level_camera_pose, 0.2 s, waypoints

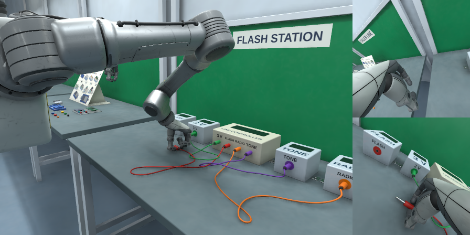R 8 374 923, -3 100 4, 87 0 50, 9, tips 17 33 122, 18 69 123, 7 47 80, -11 44 71. L -306 123 1178, 5 100 -2, -16 -1 -99, 9, tips 17 -33 122, 18 -69 124, 7 -47 80, -11 -43 71. Base. Camera 376, 0 25 97, 100 0 0
R502593481497600504587500550009t500500500i500500500m500500500r500500500 L423531545505600498484499401009t500500500i500500500m500500500r500500500 B500500500

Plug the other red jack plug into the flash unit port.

R502594481498600504587500550009 Lt501500500
